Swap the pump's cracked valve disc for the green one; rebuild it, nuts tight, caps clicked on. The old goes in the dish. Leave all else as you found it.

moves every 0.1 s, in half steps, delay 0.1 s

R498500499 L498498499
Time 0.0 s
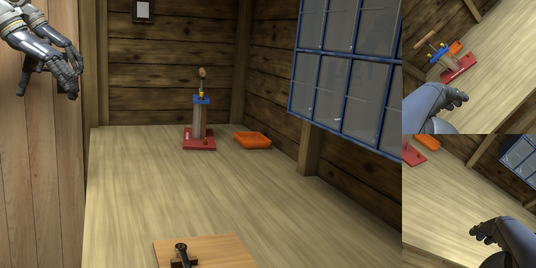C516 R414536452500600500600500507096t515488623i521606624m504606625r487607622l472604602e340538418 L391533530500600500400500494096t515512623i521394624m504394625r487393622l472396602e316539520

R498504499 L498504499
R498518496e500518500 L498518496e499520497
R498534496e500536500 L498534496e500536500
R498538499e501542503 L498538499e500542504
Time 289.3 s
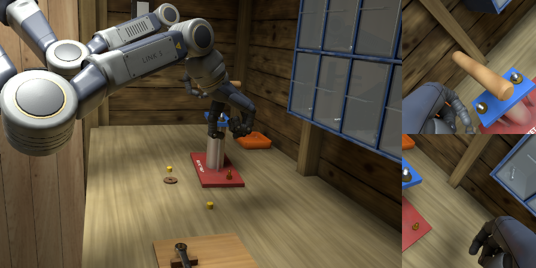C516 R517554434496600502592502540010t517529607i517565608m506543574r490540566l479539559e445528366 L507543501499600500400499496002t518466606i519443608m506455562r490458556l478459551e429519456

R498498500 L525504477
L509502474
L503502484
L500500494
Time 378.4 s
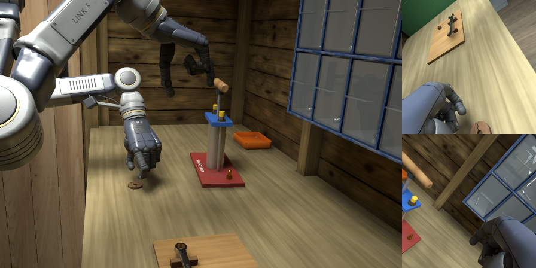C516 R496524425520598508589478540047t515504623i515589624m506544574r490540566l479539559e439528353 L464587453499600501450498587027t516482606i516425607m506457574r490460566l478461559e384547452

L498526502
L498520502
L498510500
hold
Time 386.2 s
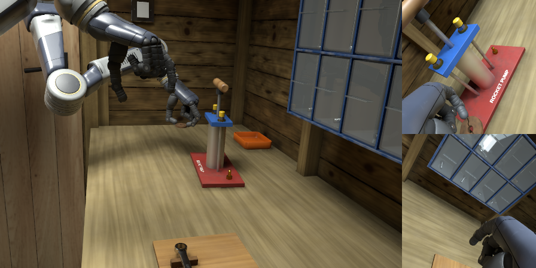C516 R477524403522598500598478504047t515504623i515589624m506544574r490540566l479539559e398528357 L491567511498600501407498538018t517477607i517432608m506455563r490458556l478459551e422538472

L553504575e574472546
L556504578e571472555
L559506574e563472558
L560508566505502496500e552474556
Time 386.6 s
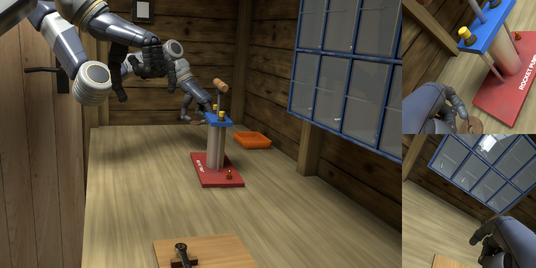C516 R477524403522598500598478504047t515504623i515589624m506544574r490540566l479539559e397528357 L503569527498600501407497538018t517477607i517432608m506455563r490458556l478459551e437532483

L559508557510504492500e539478548
L554508544517508489500
L550508533524512485500t498496498r500499500
L550510527527512482500
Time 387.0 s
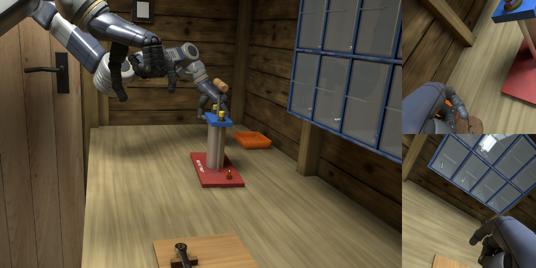C516 R477524403522598500598478504047t515504623i515589624m506544574r490540566l479539559e397528357 L516571539503599510409498542018t517477607i517432608m506455563r490458556l478459551e443529492

L551512524529512481500
L553512523529514481500
L555512523527514482500
L555514523527512482500
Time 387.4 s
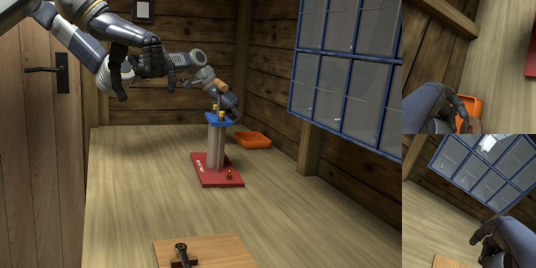C516 R477524403522598500598478504047t515504623i515589624m506544574r490540566l479539559e398528357 L529573546518594530414500551018t516477607i517431608m506455563r490457556l478459551e443530496

L556514520529514481500
L556514520530514483500
L554514521528512483500
L549512518525512482500
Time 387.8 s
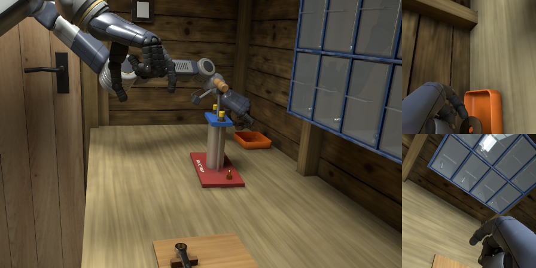C516 R477524403522598500598478504047t515504623i515589624m506544574r490540566l479539559e397528357 L542576552532582547419498559018t516477607i517431608m506455563r490457556l478459551e445529502

L542510517522512484500
L527506511516508490500
L515502505509504495500
L506500500t501497498
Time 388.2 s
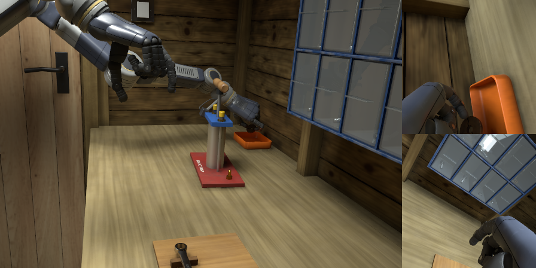C516 R477524403522598500598478504047t515504623i515589624m506544574r490540566l479539559e397528357 L551578556542572555423496564018t516477607i517431608m506455563r490457556l478459551e446527507

L499498498501502497500t500499499i500504499m500500501r500500501l500500501
Li500503499m500500502r500501502l500500502
L497498499m500501503r500501503l501501503
Lm500501503
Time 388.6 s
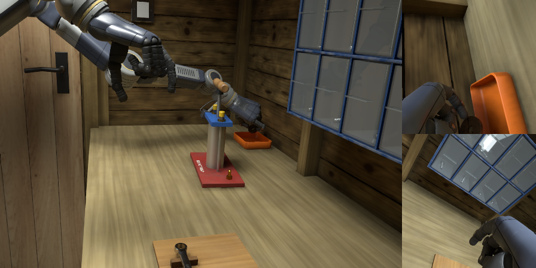C516 R477524403522598500598478504047t515504623i515589624m506544574r490540566l479539559e397528357 L552578556544571556424496564018t517477607i517432608m506456564r490458558l478459552e446527507

L498500501
L499510498
L501522496
L500528494
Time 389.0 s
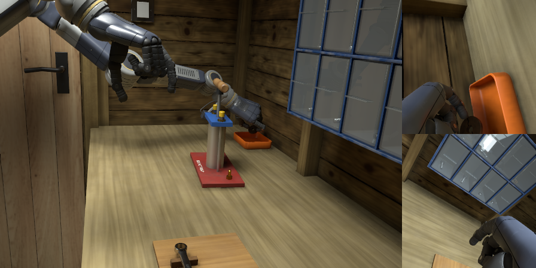C516 R477524403522598500598478504047t515504623i515589624m506544574r490540566l479539559e397528357 L552580556544571556424496564017t516477607i517432608m506456567r490458559l479460554e446527509

L499526496i501504498m500500501r500501501l500500501
L499524496
L497520499
L497510499
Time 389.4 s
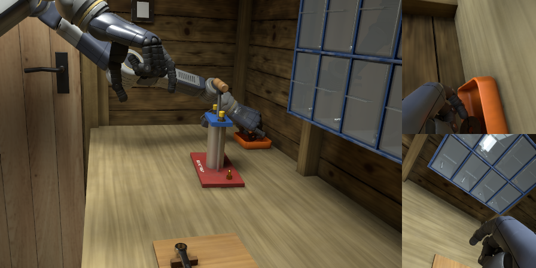C516 R477524403522598500598478504047t515504623i515589624m506544574r490540566l479539559e397528357 L552587555544571556424496564018t516477607i517432608m506456568r490459560l479460555e446527511

hold
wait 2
L496498499
Lt500499499i500502499
Lt501500500i500501500
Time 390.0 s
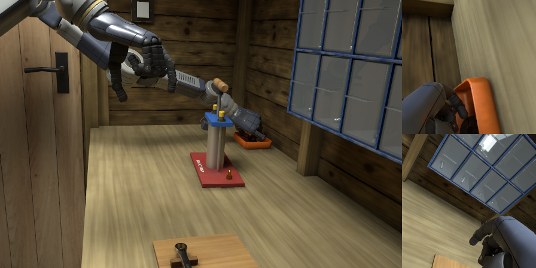C516 R477524403522598500598478504047t515504623i515589624m506544574r490540566l479539559e397528357 L552588555544571556424496564018t516477607i517432608m506456568r490459560l479460555e446527511

Lt500502500i500498500
Lt499503500i500497500
Lt499503500i499495500m500500501r500500501l500500501
Lt500501500m500500504r500500502l500500502
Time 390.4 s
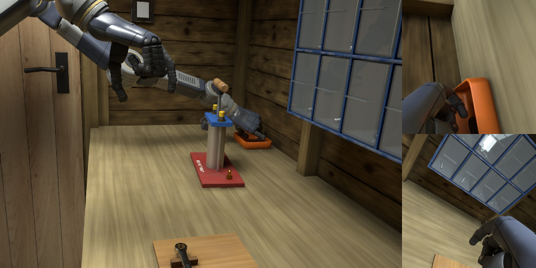C516 R477524403522598500598478504047t515504623i515589624m506544574r490540566l479539559e398528357 L552588555544571556424496564022t516479607i517429608m506456568r490459561l479460555e446527511

Lm500500505
Lr500500502l500500502
L497482499m500500503r500500502l500500502e504494488
L496454499
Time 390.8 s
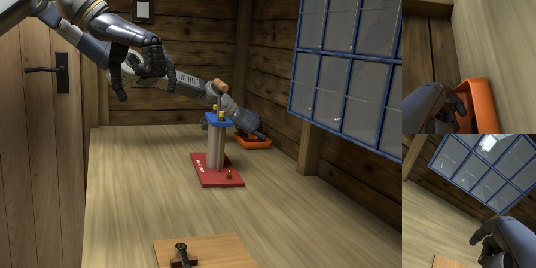C516 R477524403522598500598478504047t515504623i515589624m506544574r490540566l479539559e398528357 L552586555544571555424497564023t517480607i516427608m506457573r490459563l478460558e446527510

L490440497497498499500r500500502
L483446495493494498500l500501501
L478460493487490498500
L475472494478484497500r500501501
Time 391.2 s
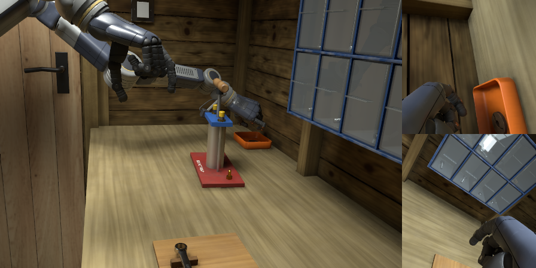C516 R477524403522598500598478504047t515504623i515589624m506544574r490540566l479539559e398528357 L550575554542573553421501561023t517479607i516427608m506457574r490459565l478461559e445528503

L470484494473480495500l501500501
L469488492470478494500
L467488491470480494500
L464490490470480494500e489504470
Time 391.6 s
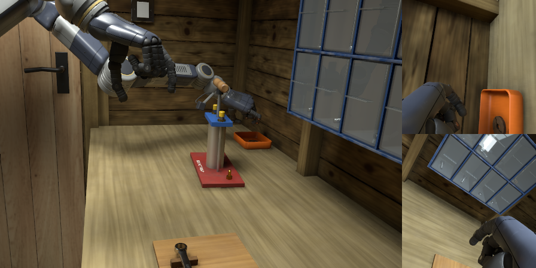C516 R477524403522598500598478504047t515504623i515589624m506544574r490540566l479539559e398528357 L543573552538582542413517547023t517479607i516427608m506457574r490460566l479461560e442531497

L464490490470478494500
L465490491471478496500
L465490491471480496500
L467490491470480494500
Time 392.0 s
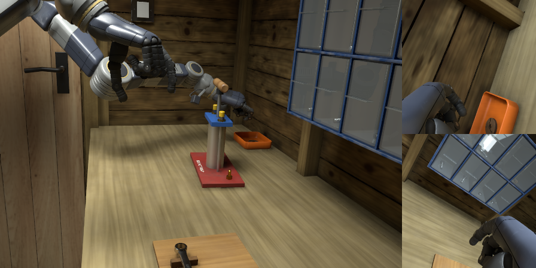C516 R477524403522598500598478504047t515504623i515589624m506544574r490540566l479539559e397528357 L535571549537589528408529527023t517479607i516427608m506457574r490460566l479461560e439532491

L465490491470480494500
L465490491471480496500
L465490491471480496500e494496472
L465492491471480496500e494494470
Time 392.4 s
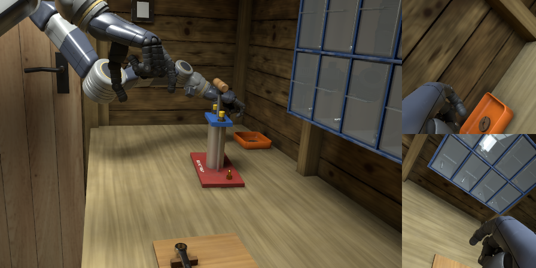C516 R477524403522598500598478504047t515504623i515589624m506544574r490540566l479539559e398528357 L528569547537592514407537505023t517479607i516427608m506457574r490460566l479461560e437533485

L464492490471480496500e492496473
L465492491470480494500e490496474
L465492491470480494500
L465492491471480496500
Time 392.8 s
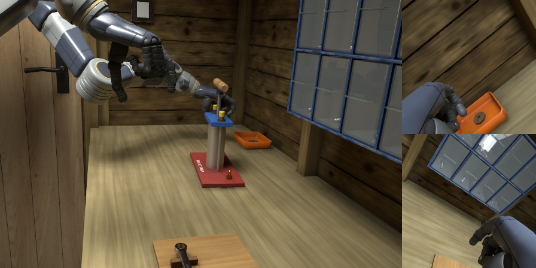C516 R477524403522598500598478504047t515504623i515589624m506544574r490540566l479539559e398528357 L521568544541591498410540482023t517479607i516427608m506457574r490460566l479461560e434532479

L463492492471478496500
L463492492470478494500
L464492490470480494500
L464492490471480496500e501480472
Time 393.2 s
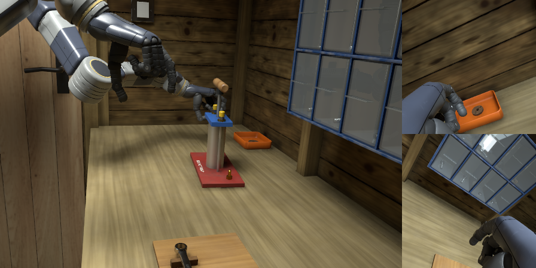C516 R477524403522598500598478504047t515504623i515589624m506544574r490540566l479539559e398528357 L513566541546587485417537459023t517479607i516427608m506457574r490460566l479461560e432531473

L465492491471480496500e503476473
L464494490471480496500e501476474
L462494490470480494500e499476475
L463494492470480494500
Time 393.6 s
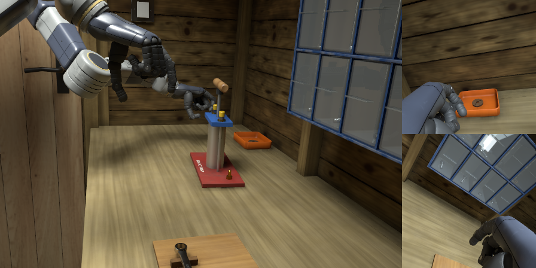C516 R477524403522598500598478504047t515504623i515589624m506544574r490540566l479539559e398528357 L506565538553580474427529438023t517479607i516427608m506457574r490460566l479461560e432525466

L464492490471480496500
L464494490471480496500
L464494490470480494500
L462494490470480494500
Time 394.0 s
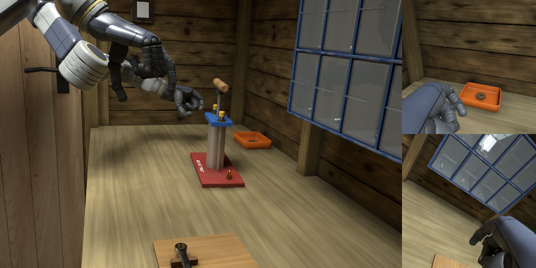C516 R477524403522598500598478504047t515504623i515589624m506544574r490540566l479539559e397528357 L499563536562571466439516423023t517479607i516427608m506457574r490460566l479461560e432520461

L465494491473482495500
L469494492475484496500
L476496494480488497500e510476492
L483498495487492498500e509480495
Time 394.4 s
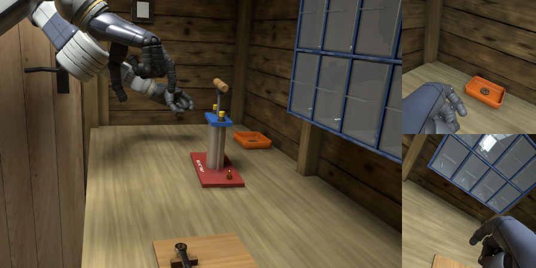C516 R477524403522598500598478504047t515504623i515589624m506544574r490540566l479539559e398528357 L492562533569562461449502414023t517479607i516427608m506457574r490460566l479461560e433514458

L491498499493496498500
hold
hold
hold
hold
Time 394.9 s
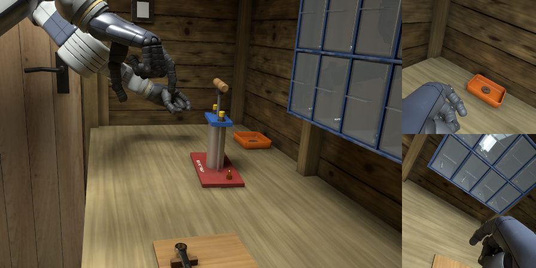C516 R477524403522598500598478504047t515504623i515589624m506544574r490540566l479539559e397528357 L491561533570560461451500413023t517479607i516427608m506457574r490460566l479461560e434513458

Lt500502503i500497505m500500504
Lt501510512i501487514m499496522
Lt502521516i503475516m499473543
Lt501527512i505474510m500448545
Lt500523505i505485503m501444528
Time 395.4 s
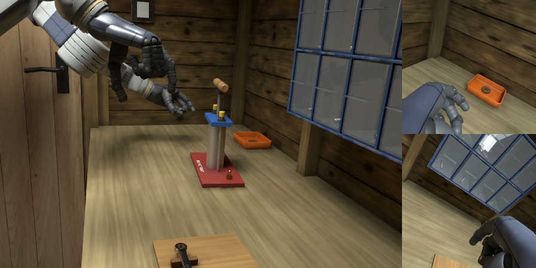C516 R477524403522598500598478504047t515504623i515589624m506544574r490540566l479539559e397528357 L491561533570560461451500413066t518499623i519402625m505434617r490460566l479461560e434513458

Lt498512501i505493500m501460509
Lt497505499i503497500m501482500
hold
L497500499t499497501i500504501m500503500
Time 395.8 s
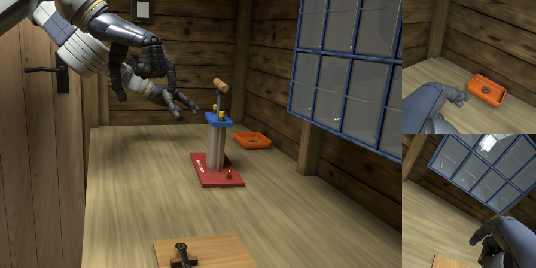C516 R477524403522598500598478504047t515504623i515589624m506544574r490540566l479539559e397528357 L491561533570560461451500413096t516511623i523395625m506394625r490460566l479461560e434513458

L500500489t500494502m500505500l500500499
L503502480t500497501m500503500
L507504468t500495501i501497499m500499500
L512506455t500493501i501497499m500501500r500500498l500500498
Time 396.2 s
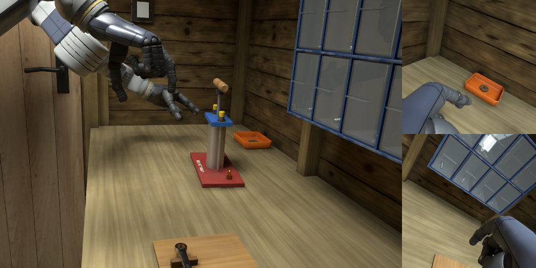C516 R477524403522598500598478504047t515504623i515589624m506544574r490540566l479539559e398528357 L493562529570560461451500413091t515507625i523403627m506398625r490460566l479461559e431512455

L514508444t500491502i500498500m500502501r500500497l500500497
L517508436t500504500i500496499m500501500r500500501l500500501
L518508432l500500502e467466463
L519508429r500500502l500500502
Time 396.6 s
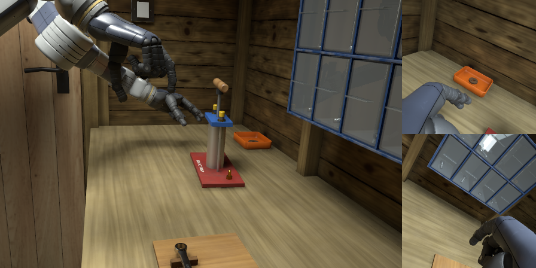C516 R477524403522598500598478504047t515504623i515589624m506544574r490540566l479539559e398528357 L497564515570560461451500413091t515505625i523399626m506399626r491460565l479461559e424506446

L517510430
L518510432
L517508441
L513506448
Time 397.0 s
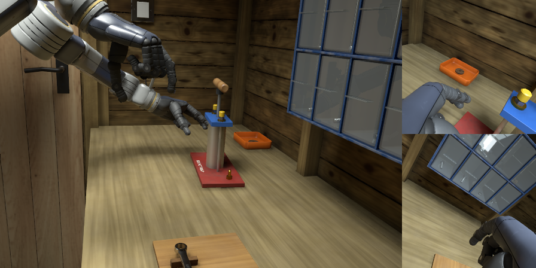C516 R477524403522598500598478504047t515504623i515589624m506544574r490540566l479539559e398528357 L501566500570560461451500413094t515508624i523398626m506398626r491460566l479461559e415502441

L509504465
L505502479
hold
L500500500
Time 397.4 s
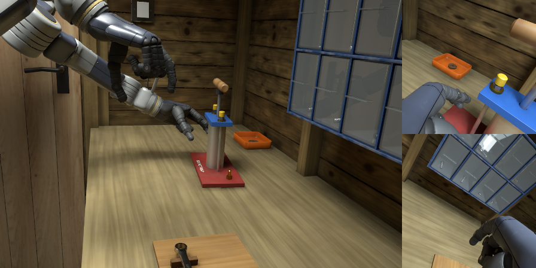C516 R477524403522598500598478504047t515504623i515589624m506544574r490540566l479539559e398528357 L503567494570560461451500413094t515508624i523398626m506398626r491460566l479461559e412501439

hold
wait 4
L498498505
hold
hold
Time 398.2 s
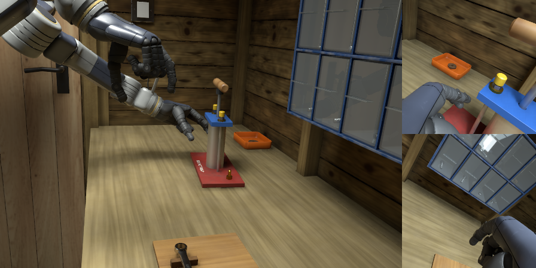C516 R477524403522598500598478504047t515504623i515589624m506544574r490540566l479539559e398528357 L503567495570560461451500413094t515508624i523398626m506398626r491460566l479461559e412501439

hold
L505506496
L514512491e508502504
L521518488
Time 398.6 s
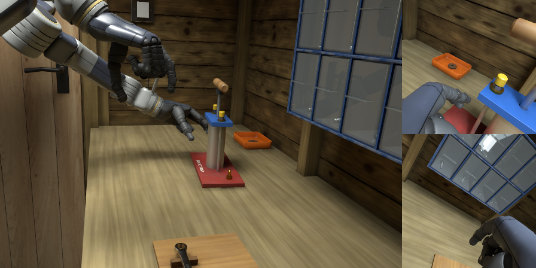C516 R477524403522598500598478504047t515504623i515589624m506544574r490540566l479539559e398528357 L504568494570560461451500413094t515508624i523398626m506398626r491460566l479461559e413502439

L527524486
L532528482
L535528479
L534528481
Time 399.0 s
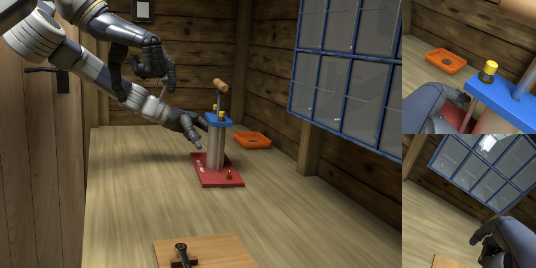C516 R477524403522598500598478504047t515504623i515589624m506544574r490540566l479539559e397528357 L510574490570560460451500413094t515508624i523398626m506398626r491460566l479461559e414507442

L528526483
L516514490
L504504499
hold
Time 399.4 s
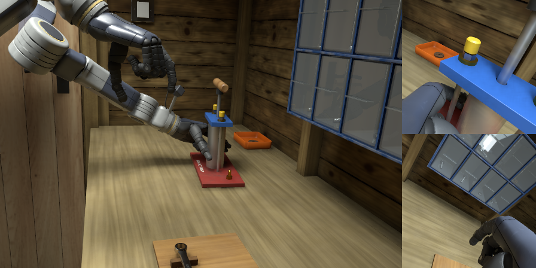C516 R477524403522598500598478504047t515504623i515589624m506544574r490540566l479539559e397528357 L516578487570560461451500413094t515508624i523398626m506398626r491460566l479461559e414511443

Lt500496500i500498499m500503500
Lt500495500m500504500
Lm500504500
Lt500496500m500504500
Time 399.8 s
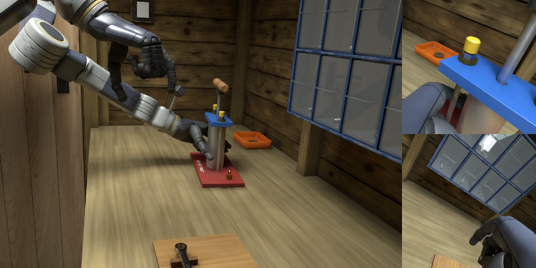C516 R477524403522598500598478504047t515504623i515589624m506544574r490540566l479539559e397528357 L516578487570560461451500413087t515503624i523400626m506402626r491460566l479461559e414510443

Lt500495500m500504500
Lm500504500
Lt500496500m500505500
Lt500496500m500505500
Lt500496500m500505500
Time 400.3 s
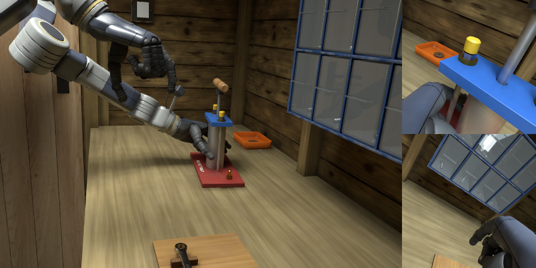C516 R477524403522598500598478504047t515504623i515589624m506544574r490540566l479539559e397528357 L516578487570560460451500413079t515498625i523400626m506408626r491460566l479461559e414510443

Lt500496500m500505500
Lt500496500m500505500
Lt500496500m500505500
Lt500496500m500505500
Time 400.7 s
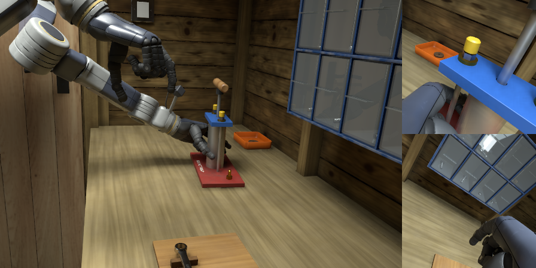C516 R477524403522598500598478504047t515504623i515589624m506544574r490540566l479539559e397528357 L516578487570560460451500413071t515493625i523400626m506414626r491460566l479461559e414510443

Lt500496500m500505500
Lm500505500
Lt500501500m500505500
Lm500505500
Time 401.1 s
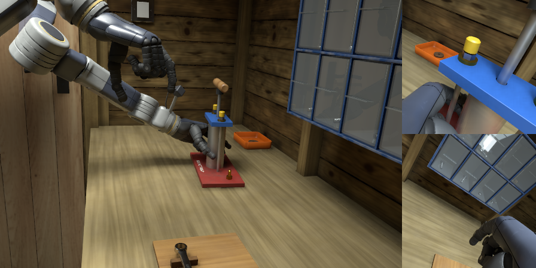C516 R477524403522598500598478504047t515504623i515589624m506544574r490540566l479539559e397528357 L516578487569560460451500413065t515490625i523400626m506420626r491460566l479461559e414510443

Lm500505500
Lm500506500
Lm500506500
Lm500506500
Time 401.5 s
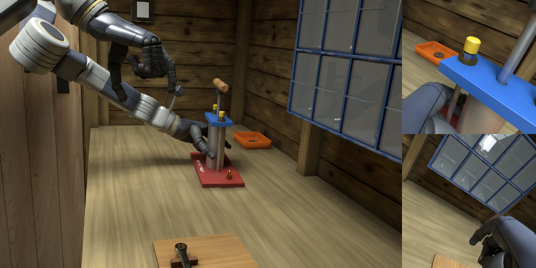C516 R477524403522598500598478504047t515504623i515589624m506544574r490540566l479539559e397528357 L516578487570560460451500413063t515491625i523400626m506427626r491460566l479461559e414510443

Lm500506500
Lm500503500
Lt500489500i500502501m500505498
Lt501474496i500510502m500512495r500500497l500500498
Lt503461491i499518503m499518492l501500497
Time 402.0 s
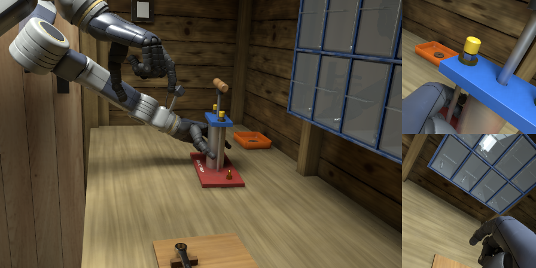C516 R477524403522598500598478504047t515504623i515589624m506544574r490540566l479539559e397528357 L516578487570560460451500413057t515488625i523402627m506430626r491460565l479461559e414510443

Lt503462490m499520491
L496498499t503460489i500513501m499524490r500500497l501499498
L494498496t503460488i500509500l500500498
L494498494r500500497l500500498
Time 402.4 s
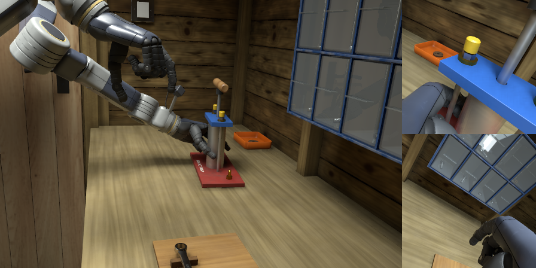C516 R477524403522598500598478504047t515504623i515589624m506544574r490540566l479539559e397528357 L515578487569560459450499413050t516486625i523413628m506430626r491460562l479460556e414510443

Li500504500r500500497l500500498
Lm499526488l500499498
Lr499499497l500499498
hold
Lt502462489l500499498
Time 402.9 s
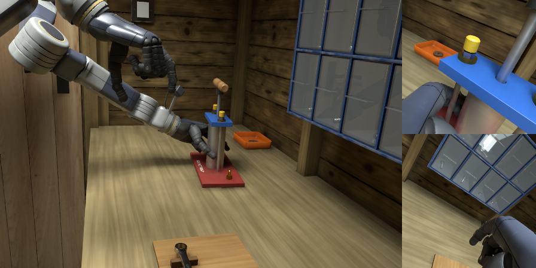C516 R477524403522598500598478504047t515504623i515589624m506544574r490540566l479539559e397528357 L515578487569560460450499413049t516485624i523412628m508430626r490459557l478459552e414510443

hold
Lr500499499
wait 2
L496498506r500498499
L493498515
L492498524
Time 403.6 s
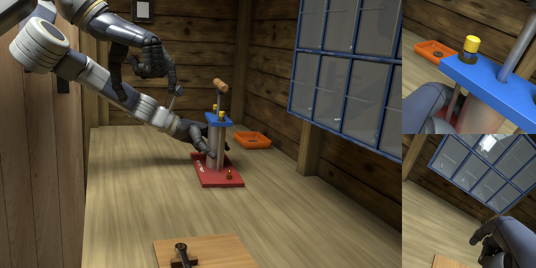C516 R477524402522598500598478504047t515504623i515589624m506544574r490540566l479539559e397528357 L515578487569560459449499414049t516486625i523413628m508430626r490457556l478458551e414510443

L491498535
L488498555502498499500
L484496578503500501500i501501500m497524489e541498519
L481496594t501459488i500506500m498520491e549498525
